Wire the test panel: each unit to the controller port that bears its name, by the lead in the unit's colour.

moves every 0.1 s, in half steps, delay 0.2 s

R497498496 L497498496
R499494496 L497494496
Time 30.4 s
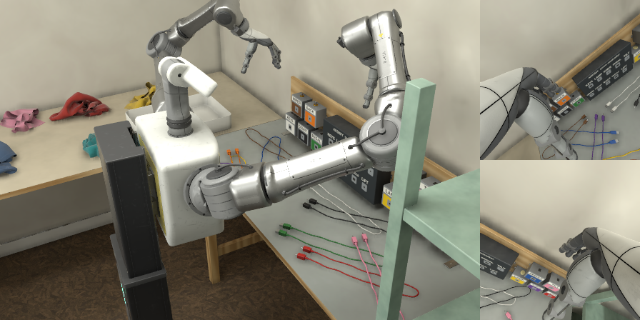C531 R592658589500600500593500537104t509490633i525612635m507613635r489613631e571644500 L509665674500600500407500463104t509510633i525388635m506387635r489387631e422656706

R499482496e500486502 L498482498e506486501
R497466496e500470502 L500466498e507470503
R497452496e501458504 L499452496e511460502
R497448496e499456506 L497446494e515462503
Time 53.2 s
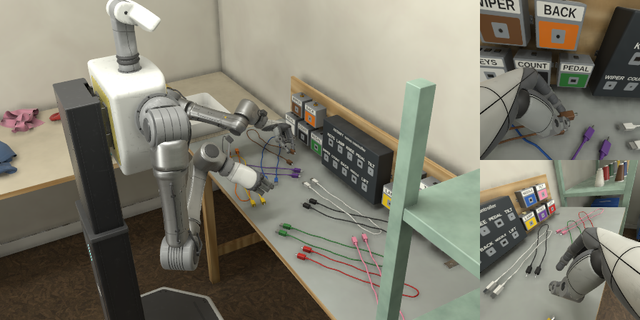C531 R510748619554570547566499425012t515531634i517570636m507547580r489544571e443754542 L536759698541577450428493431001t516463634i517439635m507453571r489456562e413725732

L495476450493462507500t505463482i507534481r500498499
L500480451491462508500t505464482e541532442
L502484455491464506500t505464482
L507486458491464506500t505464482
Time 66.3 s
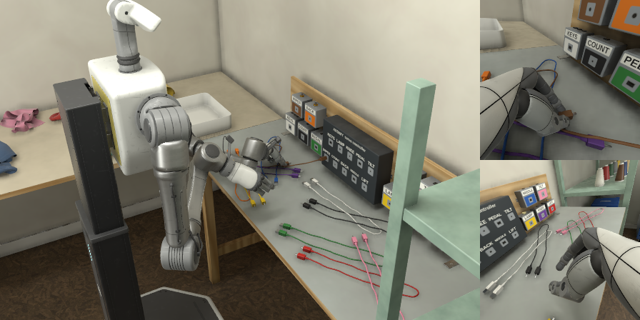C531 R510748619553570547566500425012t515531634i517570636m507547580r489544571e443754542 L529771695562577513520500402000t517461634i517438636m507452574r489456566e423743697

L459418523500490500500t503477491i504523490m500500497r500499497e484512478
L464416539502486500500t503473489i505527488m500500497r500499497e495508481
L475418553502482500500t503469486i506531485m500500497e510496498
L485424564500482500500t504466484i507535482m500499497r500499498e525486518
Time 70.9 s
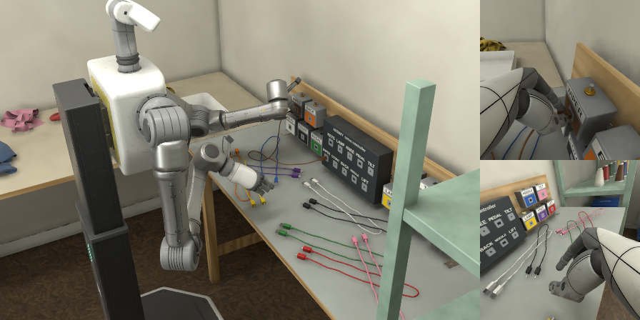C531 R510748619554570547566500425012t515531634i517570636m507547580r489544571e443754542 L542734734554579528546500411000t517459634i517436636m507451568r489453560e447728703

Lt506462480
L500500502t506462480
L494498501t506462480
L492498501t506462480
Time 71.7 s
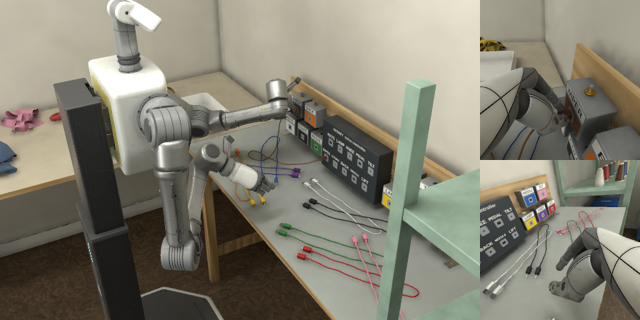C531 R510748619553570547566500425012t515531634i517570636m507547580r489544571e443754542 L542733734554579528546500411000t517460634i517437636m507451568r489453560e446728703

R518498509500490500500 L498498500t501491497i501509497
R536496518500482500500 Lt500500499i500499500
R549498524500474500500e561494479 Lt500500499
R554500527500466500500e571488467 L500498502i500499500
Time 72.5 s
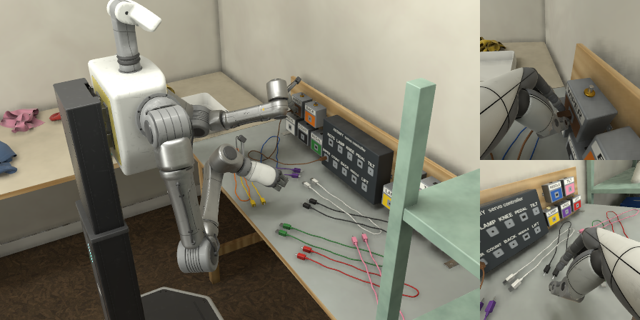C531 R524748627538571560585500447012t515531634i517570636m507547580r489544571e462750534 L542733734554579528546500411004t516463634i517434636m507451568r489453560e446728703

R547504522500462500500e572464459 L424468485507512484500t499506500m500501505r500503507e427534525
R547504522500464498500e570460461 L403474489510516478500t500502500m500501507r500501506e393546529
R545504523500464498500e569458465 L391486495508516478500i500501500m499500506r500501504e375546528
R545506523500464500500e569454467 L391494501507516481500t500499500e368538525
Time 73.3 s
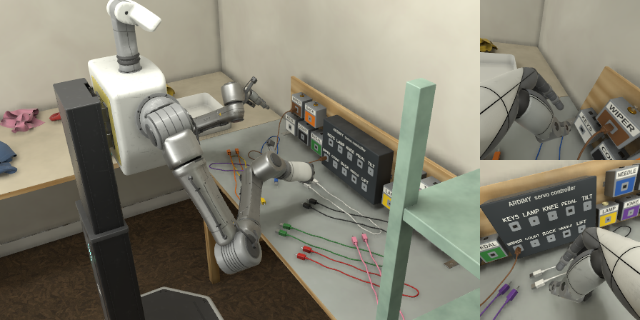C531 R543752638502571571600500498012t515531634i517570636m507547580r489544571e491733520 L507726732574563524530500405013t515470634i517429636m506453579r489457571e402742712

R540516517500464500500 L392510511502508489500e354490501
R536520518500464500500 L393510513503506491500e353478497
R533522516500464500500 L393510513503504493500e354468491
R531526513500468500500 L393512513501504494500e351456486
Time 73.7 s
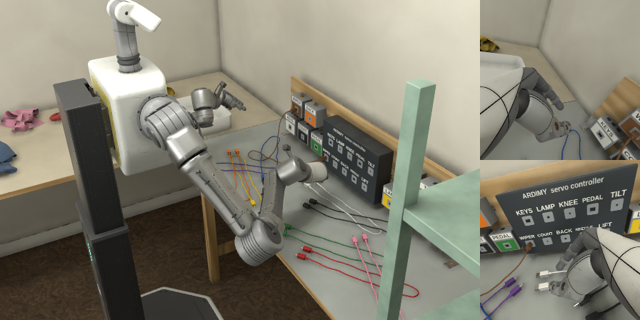C531 R551755642482570569597500525012t515531634i517570636m507547580r489544571e506720518 L485727734581555520524500403012t515470634i517429636m507453580r489456571e371740713

R523526506500476500500 L393512513501504494500e354444479
R514524502500482500500 L393512515501504496500e357434470
L395512514501502496500e365428463
L399512514501502496500e379422456
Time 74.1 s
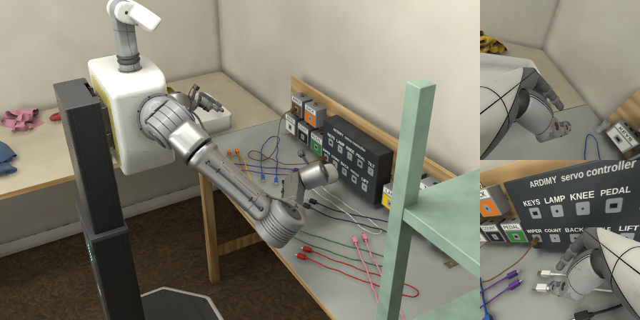C531 R556761645468570564589500545012t515531634i517570636m507547580r489544571e517709521 L462730737584552518521500402012t515470634i517429636m507453580r489456571e338728708

R498500498 L412512509e403432456
L432508508e433448463
L464504504e468474477
L488502502e492494491
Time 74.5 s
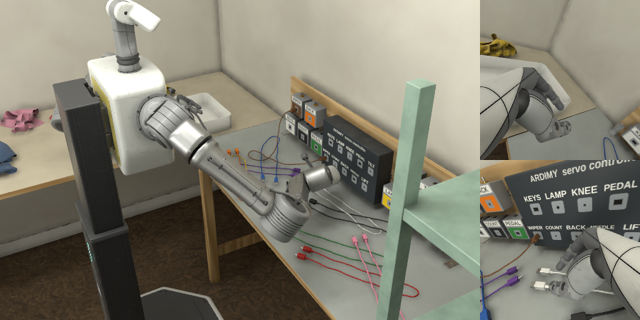C531 R556762645466570563588500547012t515531634i517570636m507547580r489544571e517709522 L442733739585550517519500402012t515470634i517429636m507453580r489456571e317713699

Le502502500
hold
R496500501
R490512514500498498500
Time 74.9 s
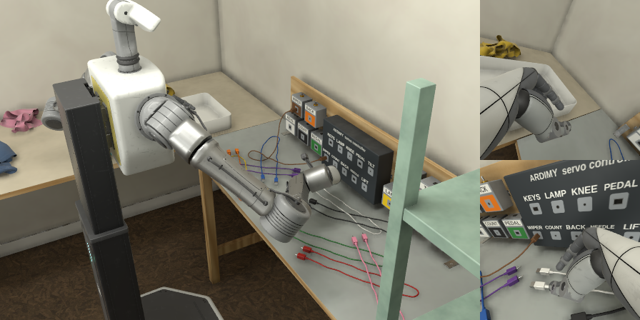C531 R557762645466570563588500547012t515531634i517570636m507547580r489544571e517709522 L439733740585550517520500402012t515470634i517429636m507453580r489456571e315712698

R484526527500496498500
R482534534498494500500
R482536534498492500500
R483534529500492500500
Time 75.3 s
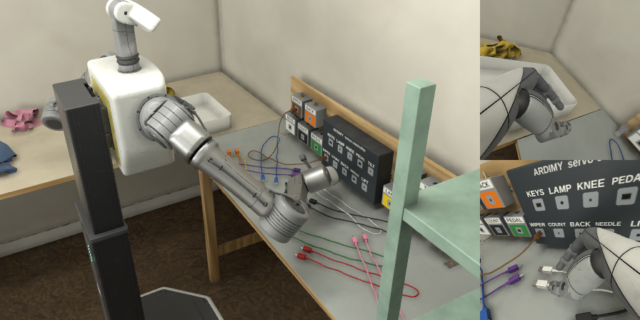C531 R554766649466571562587500549012t515531634i517570636m507547580r489544571e517712527 L439733740585550517520500402012t515470634i517429636m507453580r489456571e315712698

R488528522500492498500
R492522514500494498500
R495516507500496500500
hold
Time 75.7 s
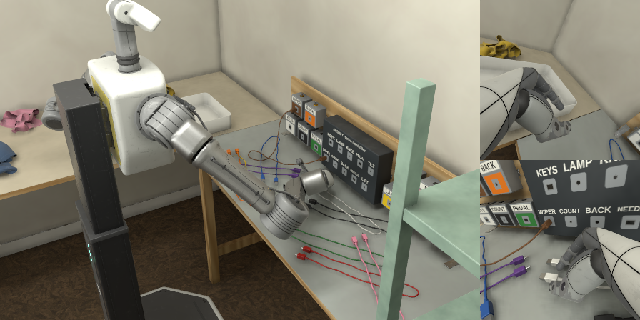C531 R551773655462571559584500554012t515531634i517570636m507547580r489544571e518714533 L439733740585550517520500402012t515470634i517429636m507453580r489456571e315712698

hold
Ri500499500
Rt500503501i500496500
Rt500504501i500494500
Rt501505500i500494500
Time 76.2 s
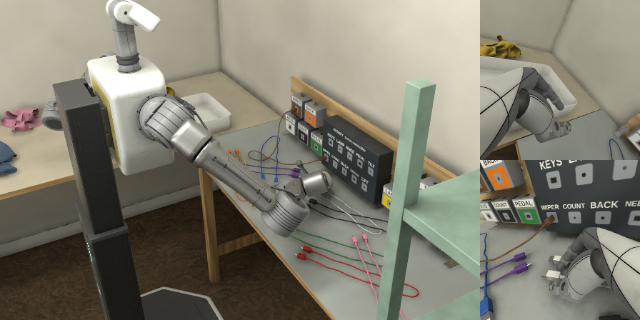C531 R551775656461571559584500555011t515531634i517569636m507547580r489544571e519714533 L439733740585550517520500402012t515470634i517429636m507453580r489456571e315712698

Rt501507500i500494500
Rt501506500i501494500
Rt500502499i500498499
Rt502516494i503483493m500500498r500500499
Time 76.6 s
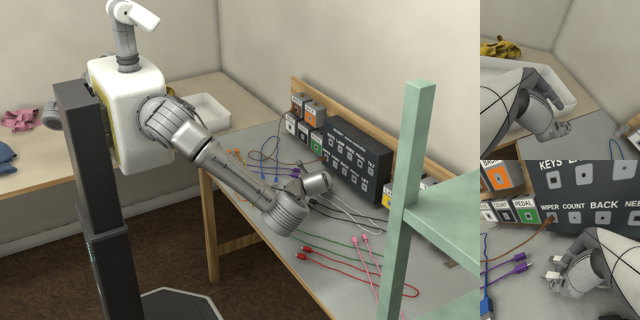C531 R551775656461571559584500555004t516535635i517563636m507547580r489544571e519714533 L439733740585550517520500402012t515470634i517429636m507453580r489456571e316712698

Rt504530487i506470485m500500496r500500497
Rt505539481i508464479
Rt505538481m500500497r500500497
R501490494500504500500t505537482m500500497r500500497
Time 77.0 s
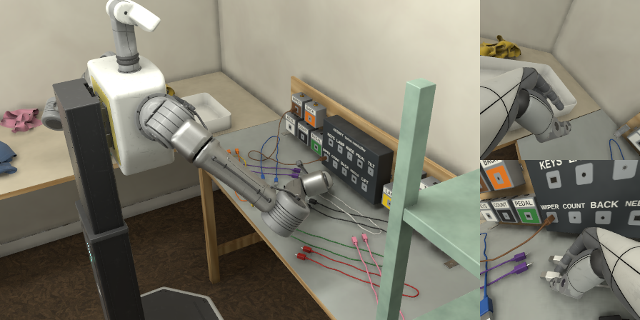C531 R551775656461571559584500555001t516537634i517561635m507547577r489544569e519714533 L439733740585550517520500402012t515470634i517429636m507453580r489456571e315712698

R504474487500508498500t504533485i507467483m500500497r500500497
R503462485500516498500t502526490i505474488m500500497r500501497
R500458486500526500500t501518494i503482493m500500497r500501497
R498458486500534500500t502519493i504480492m500500497r500501497
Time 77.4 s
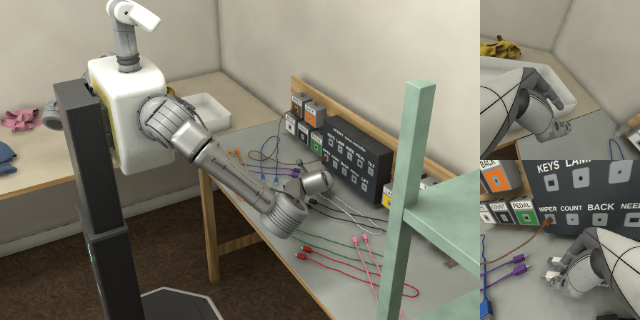C531 R552772654464572560586500551001t516537634i517561635m507547574r489544565e516716530 L439733740585550517520500402012t515470634i517429636m507453580r489456571e315712698

R498460486500538498500t502523491i504476489m500500497r500501497
R496462491500538498500t503527489i505473487m500500497
R495464493500538500500t503530487i502469484m500501497r500501498e453548519
R495466493500538500500t504533485i504466481r500501499e458542526
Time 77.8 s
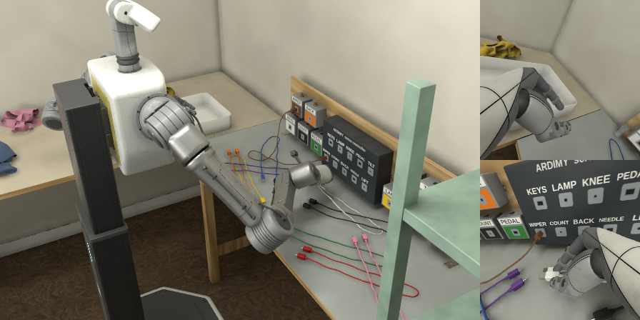C531 R552763651480572567596500528001t516538634i521561636m507548570r489545561e503728529 L439733740585550517520500402012t515470634i517429636m507453580r489456571e315712698

R493464495500538498500t505537482i508463479e459540534
R489464496498538498500t505537482e465538541
R489464498498538500500t505537482
R489464498500538500500t505536482
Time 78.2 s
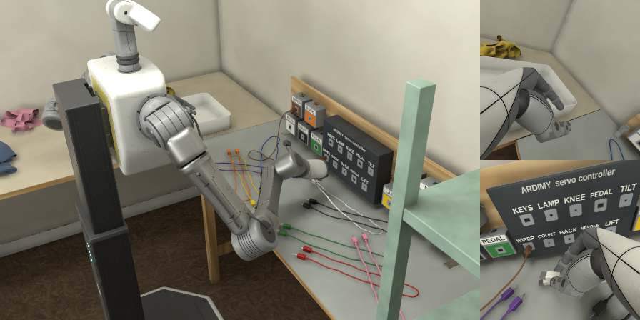C531 R552756650500572569600500501001t516538634i518561635m507549568r489546560e495737535 L439733740585550517520500402012t515470634i517429636m507453580r489456571e316712698

R490462500500538500500t505536482
R488462500498538500500t505536482
R486460502498538500500t505536482e488516569
R484456503498538498500t505536482
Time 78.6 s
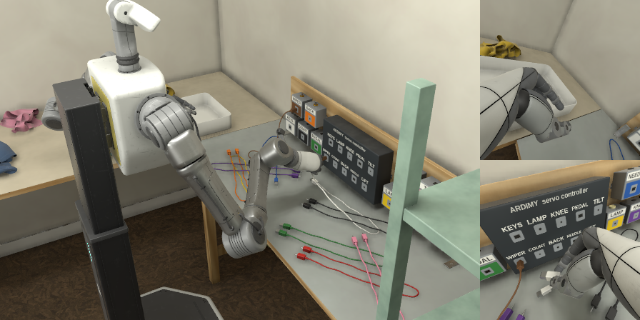C531 R551748649518573566596500473001t517538634i517561636m507549568r489546560e489743547 L439733740585550517520500402012t515470634i517429636m507453580r489456571e316712698

R485454505498536498500t505536482
R483450505498536500500t505536482
R481444505498538500500t505536482e499496587
R479442506498534500500t505536482e505488584
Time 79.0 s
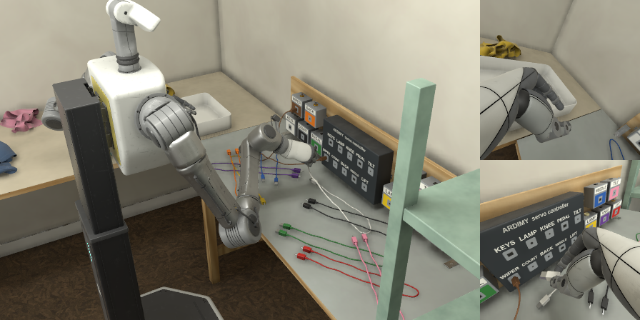C531 R549739649536573558585499448001t517538634i517561636m507549568r489546560e487745562 L439733740585550517520500402012t515470634i517429636m507453580r489456571e316712698

R479444508498528500500t505536482e507486576
R485460505500518500500t505536482
R492480503t505536482
Rt504532485i507466481
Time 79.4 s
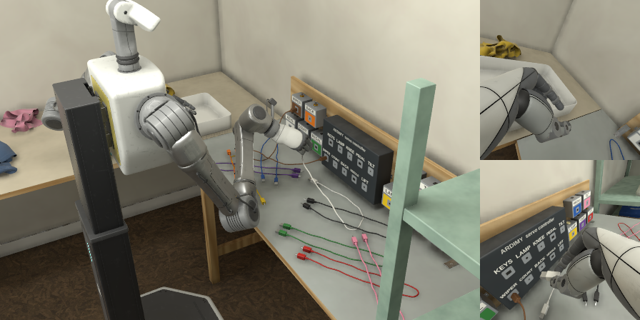C531 R546728650548574548571499430001t517538634i517561636m507549568r489546560e487743577 L439733740585550517520500402012t515470634i517429636m507453580r489456571e316712698

R500498498t503525490i505473487m500501499r500501499
Rt501517494i503481492
Rt501516495m500500499 B500502502
Rt502517495 B501511507
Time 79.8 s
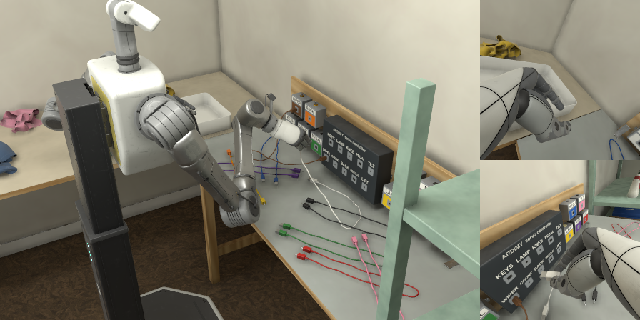C531 R546727650548574547570499429002t516538634i518561636m507549567r489547559e487742577 L439733740585550517520500402012t515470634i517429636m507453580r489456571e316712698

Rt502518494i503482493m500499500r500500501 B503523514
Rt502519494m500500501 B504536522
R495498509498502500500t502518494 B505546529
Rt502518494 B506554533
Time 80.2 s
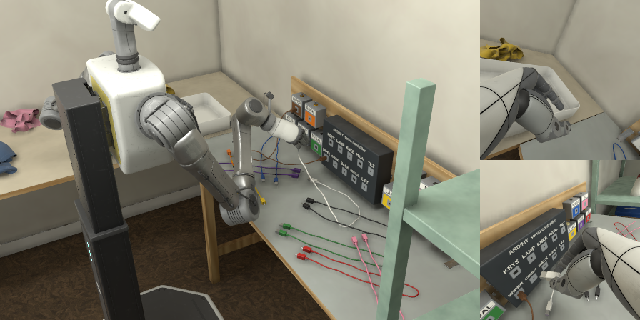C531 R542727659547574549572500431002t516536634i517561635m507549567r489547560e485742589 L433733746584550520523500403012t515470634i517429636m507453580r489456571e309712703

Rt502518494 B506558536
Rt502518494 B506559537
Rt502518494 B505558536
Rt502518494 B505553533
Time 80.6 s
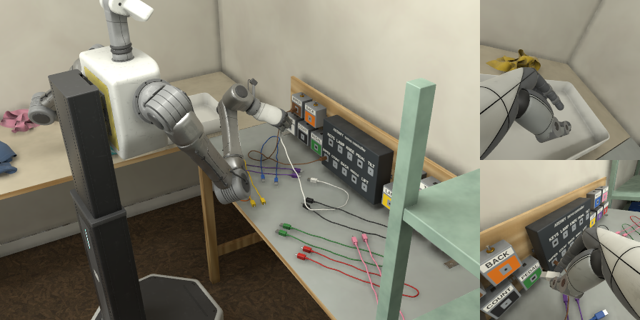C531 R527727697542574552578499438002t516537634i517561636m507549568r489547560e477742621 L410733772582550528532500405012t515470634i517429636m507453580r489456571e290712716

Rt502518494 B505545529
Rt502518494 B504535523
Rt502518494 B502523514
Rt502518494 B501510506
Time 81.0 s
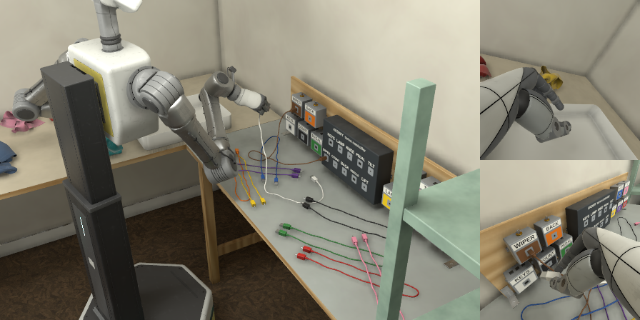C531 R509726729537574556584499446002t516537634i517561636m507549568r489547560e468742646 L385734792579550535541499409012t515470634i517429636m507453580r489456571e273712724

Rt502518494
Rt502518494
Rt502518494
R494498503500498500500t502518494
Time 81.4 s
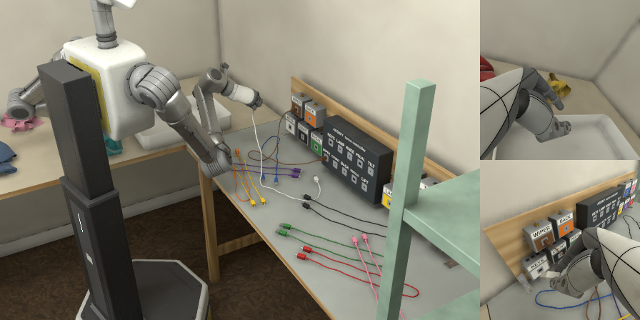C531 R506727733536574557585499447002t516537634i517561636m507549568r489547560e467742649 L381733795578550537543500410012t515470634i517429636m507453580r489456571e271712725

Rt502518494
Rt502518494
Rt502518494
Rt502518494
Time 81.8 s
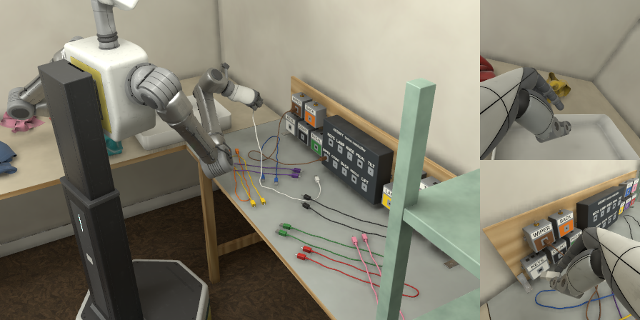C531 R506727734535574557585499448002t516537634i517561636m507549568r489547560e467742649 L381733796578550537543500410012t515470634i517429636m507453580r489456571e271712725

Rt502518494
Rt502518494
R500512498500502500500t502518494
R504532497500504500500t502518494
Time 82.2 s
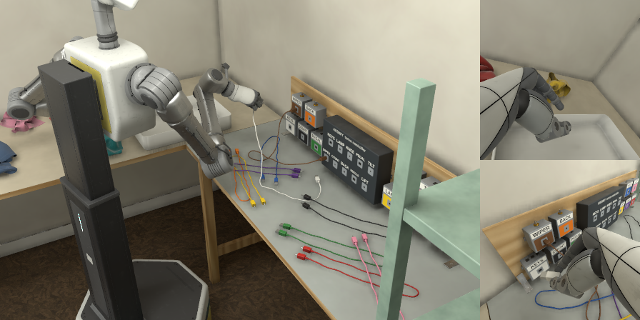C531 R506727734535574557585500448002t516537634i517561636m507549568r489547560e467742649 L381733795578550537543500410012t515470634i517429636m507453580r489456571e271712725

R508552497500512500500t502518494
R512562498502524500500t502518494e478510500
R516560501502532500500t502518494e477502518
R521550506500534500500t502518494e478496534
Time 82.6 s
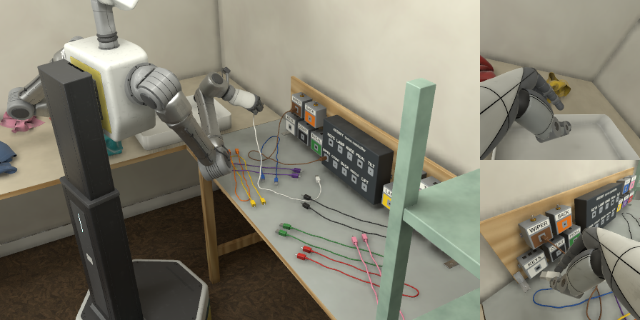C531 R507735734539574554582500442002t516537634i517561636m507549568r489547560e463744648 L381733795578550537543500410012t515470634i517429636m507453580r489456571e271712725

R526538510500536500500t502519493i504481492e484490546
R531532513500538500500t502519493e489484555
R538532518500536500500t503522492i504477490e498474559
R547534522500536500500t503526490i502473487e519464560
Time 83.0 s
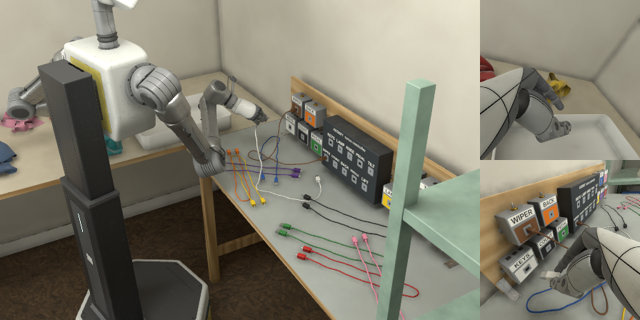C531 R513745735552574543564500423002t516537634i519561636m507549568r489547560e459743657 L381733795578550537543500410012t515470634i517429636m507453580r489456571e271712725

R551538524500530502500t504530488i504470485e534458553
R553544523500522502500t504533485i507467482e535460547
R544540519502514500500t505537482i508464479e526470532
R531528513t505537482
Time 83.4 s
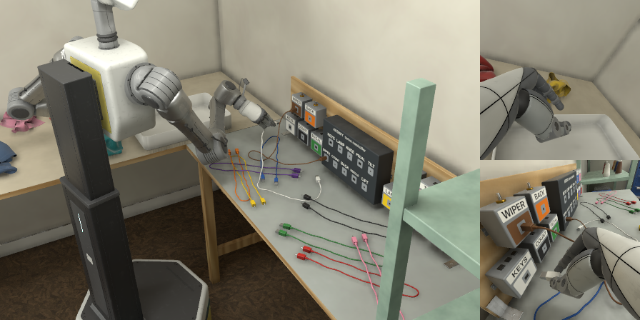C531 R523754740561574529543500410002t516537634i517561635m507549568r489547560e465734668 L381733795578550537543500410012t515470634i517429636m507453580r489456571e271712725

R517514505t505537482
R506504501500498502500t505537482
R500500498t504532485i507467482
Rt503525490i505474488m500500499r500500499
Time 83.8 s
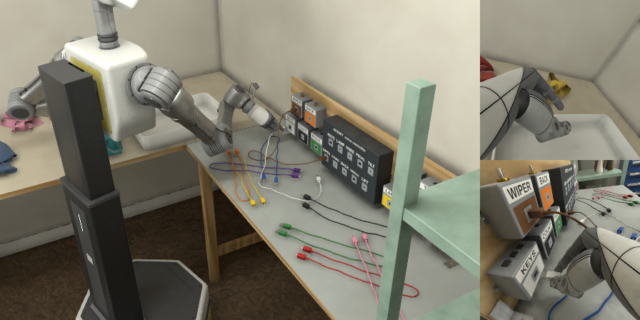C531 R530760743562574526539500408001t516538634i517561635m507549568r489547560e467732671 L381733795578550537543500410012t515470634i517429636m507453580r489456571e271712725

Rt502517495i503482493
R504500499498502500500t502517495
R513500502496506499500t502517494e510480521
R513498504496506499500t502518494r500500501e512478520
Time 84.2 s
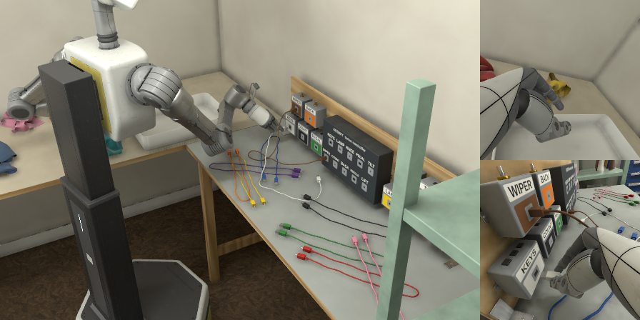C531 R530760743562574526539499408003t516537634i517561636m507549567r489547559e467732671 L381733795578550537543500410012t515470634i517429636m507453580r489456571e271712725

R511496502t502518494m500500501
R506498501t502518494
R504498499t502518494
R504498499t502518494
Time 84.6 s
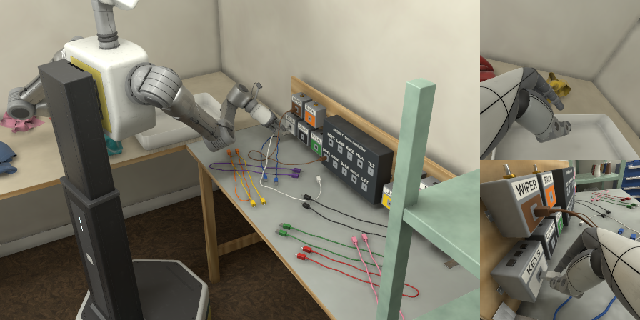C531 R532760744563574522536497407002t516537634i517561636m507549567r489547560e468729674 L381733795578550537543500410012t515470634i517429636m507453580r489456571e271712725

R504500497t502518494
R506500499t502518494
R506500501t502518494
R506498501t502520492i504479491
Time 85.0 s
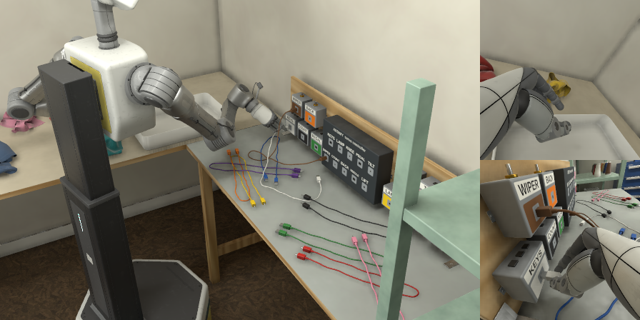C531 R533760744563574522536497407002t516537634i517561636m507549568r489547560e469728675 L381733795578550537543500410012t515470634i517429636m507453580r489456571e271712725

Rt503524491i505475489
Rt503528488i505471486
Rt504531486i506468483
Rt505536483i508464480
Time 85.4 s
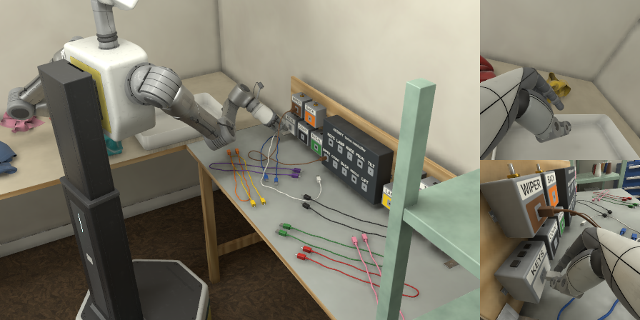C531 R534760744563574522536497407002t516537634i517561636m507549568r489547560e469728675 L381733795578550537543500410012t515470634i517429636m507453580r489456571e271712725

R504500501t505538481i508462477
R509500506t504534484i507465481e510488510
R509500506t505537482i508462478e510486512
R509502506t505537481e506488511
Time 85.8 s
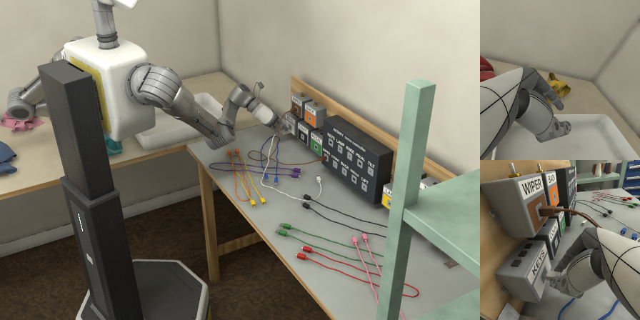C531 R534760745563574522536497407001t517538634i517561636m507549568r489547560e470727676 L381733795578550537543500410012t515470634i517429636m507453580r489456571e271712725

Rt505537482
R511502502t504536482
R511502502t504536482
R513500506t504536482i508461477
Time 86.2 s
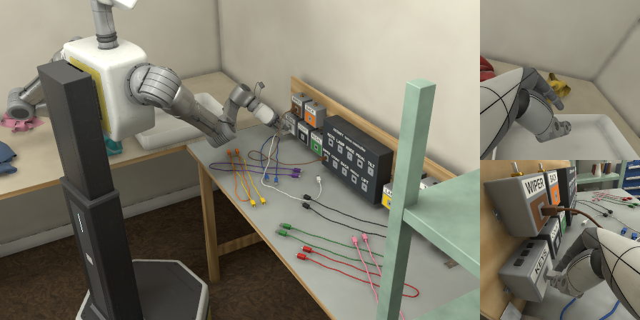C531 R535760746563574522536497407001t517538634i517562636m507549568r489547560e470726676 L381733795578550537543500410012t515470634i517429636m507453580r489456571e271712725

Rt504536482
R511502506t504537481
R507502503t504537481
R499500496502500500500t504536481
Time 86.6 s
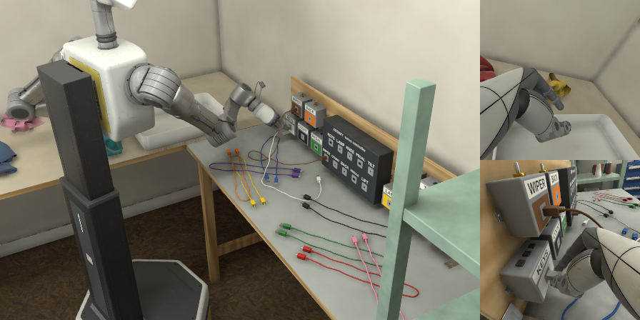C531 R535760746563575522536497407000t517539633i517562636m507549568r489547560e471725677 L381733795578550537543500410012t515470634i517429636m507453580r489456571e271712725

R497498494t504536481
Rt505537481
Rt505537481
Rt505537481
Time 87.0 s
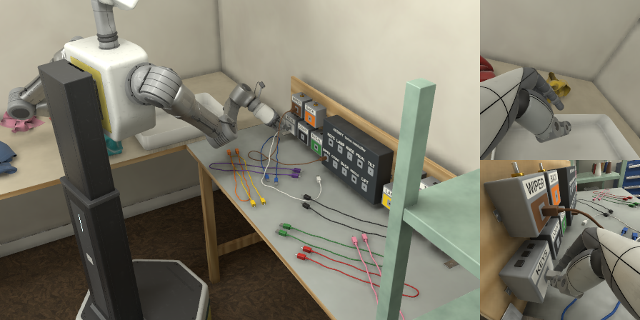C531 R535760746563574522536498407000t517539633i518562636m507549568r489547560e470726676 L381733796578550537543500410012t515470634i517429636m507453580r489456571e271712725

Rt504531486i506467483
R500498498t501515495i502484494
Rt500500499i500501500
R500498500t500499500
R502498500
Ri500500499
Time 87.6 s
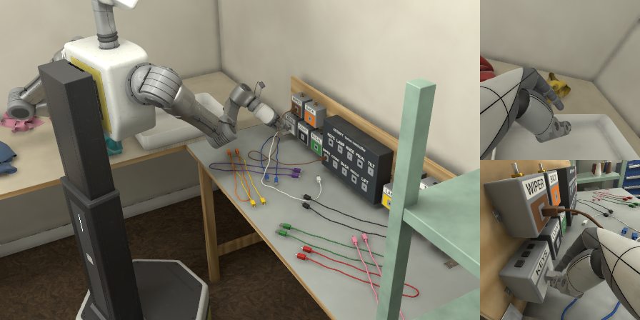C531 R535760746563574522536498407003t516537634i517564636m507549568r489547560e470726676 L381733795578550537543500410012t515470634i517429636m507453580r489456571e271712725

R499498496t500499500i500501500
R486486488t499495500i499505500m500499502r500499502
R470470479t499492500i499507499m500501504r500497506
R459458465500490500500t499495500i499505499m500500505r500497507
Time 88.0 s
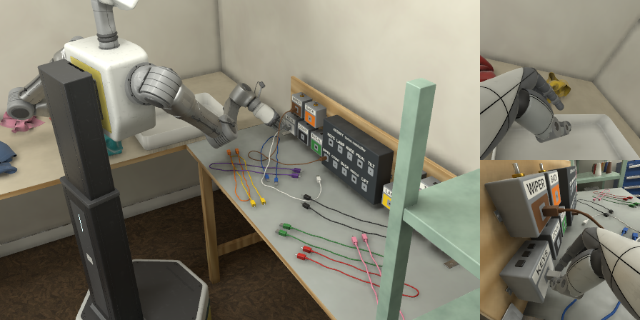C531 R534759745563574522536498407007t516535634i517566636m507549568r489547561e470727675 L381733795578550537543500410012t515470634i517429636m507453580r489456571e271712725

R458454448500478500500i500502500m500498508r500498507e491550428
R464456435500470500500t500501500m500497505r500499505e496554409
R473460430500466500500i500499500m500500503
R479466427500464500500m499500502r500500502
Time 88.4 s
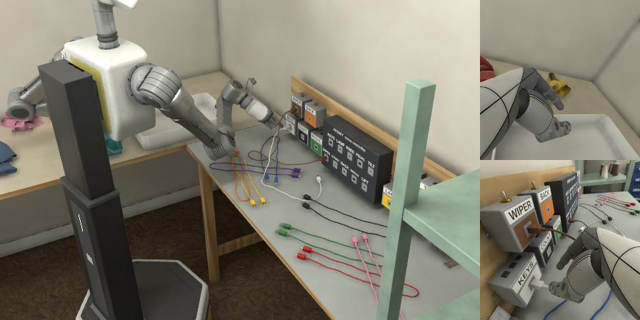C531 R525750736559575531549498413013t515530634i517572636m507547576r489544569e469736661 L381733795578550537543500410012t515470634i517429636m507453580r489456571e271712725

R484470424500462500500m499500502
R490472421500462500500m500500502
R494472418500464500500m500500502
R497474415500464500500
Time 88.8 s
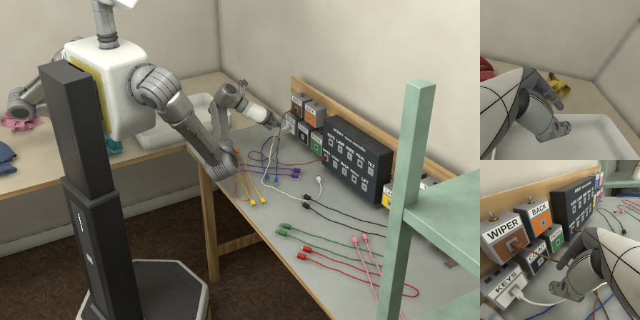C531 R521743721548575546571499430012t515531634i517571635m507547578r489544571e473743637 L381733795578550537543500410012t515470634i517429636m507453580r489456571e271712725

R501478414498464500500
R507482413500464500500
R513484412500464500500
R517488410500464500500e512456350
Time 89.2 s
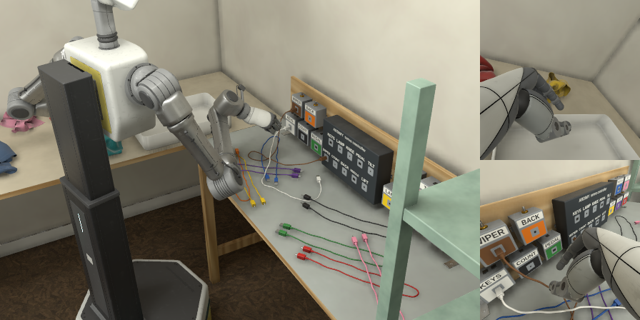C531 R521739703533575557587498451012t515531634i517571635m507547580r489544571e476742610 L381733795578550537543500410012t515470634i517429636m507453580r489456571e271712725

R519490411500464500500e511438344
R523494411500464500500e502420341
R525496410500464500500
R529500410500464502500
